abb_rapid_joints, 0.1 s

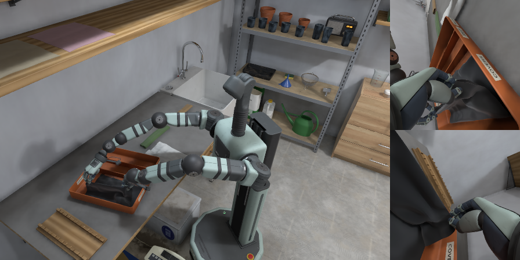R joints 98 21 37 40 -7 -22 -70, 768 -218 940, 40 3 -92, 70 64 32, 0, tips 14 41 102, 20 51 107, 3 45 105, -11 42 102. L joints 114 -13 22 57 -19 -34 -85, 604 -98 934, 42 -1 -91, 29 95 12, 0, tips 15 -40 101, 18 -50 106, 4 -46 104, -11 -42 103. Torso joints 715. Base. Camera 668 846 2039, -32 -71 -62, -92 39 3
T_ROB_R: MoveAbsJ [98.0,21.3,37.5,39.5,-6.7,-22.4,-70.1], vmax, fine, tool0;
T_ROB_R: g_MoveTo 0.0;
T_ROB_R: Set_thumb [14.0,40.5,101.8];
T_ROB_R: Set_index [19.6,50.6,106.6];
T_ROB_R: Set_middle [3.4,45.4,104.9];
T_ROB_R: Set_ring [-10.6,41.5,102.2];
T_ROB_L: MoveAbsJ [113.7,-12.9,21.7,56.8,-18.8,-34.1,-85.0], vmax, fine, tool0;
T_ROB_L: g_MoveTo 0.0;
T_ROB_L: Set_thumb [15.5,-40.1,101.0];
T_ROB_L: Set_index [18.4,-50.0,105.6];
T_ROB_L: Set_middle [4.4,-46.0,104.3];
T_ROB_L: Set_ring [-10.5,-42.1,102.5];
Set_torso [714.6];
Set_base [0.0,0.0,0.0];

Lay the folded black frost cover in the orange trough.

T_ROB_R: MoveAbsJ [98.3,21.4,37.0,40.1,-6.4,-22.3,-70.3], vmax, fine, tool0;
T_ROB_R: Set_thumb [14.4,49.6,97.8];
T_ROB_R: Set_index [17.4,36.8,101.6];
T_ROB_R: Set_middle [4.1,41.4,102.6];
T_ROB_R: Set_ring [-10.6,41.4,102.2];
T_ROB_L: MoveAbsJ [113.4,-12.9,21.9,56.5,-18.8,-34.5,-84.7], vmax, fine, tool0;
T_ROB_L: Set_thumb [17.0,-64.2,85.7];
T_ROB_L: Set_index [16.1,-27.0,94.6];
T_ROB_L: Set_middle [3.9,-37.5,99.4];
T_ROB_L: Set_ring [-10.5,-42.3,102.4];
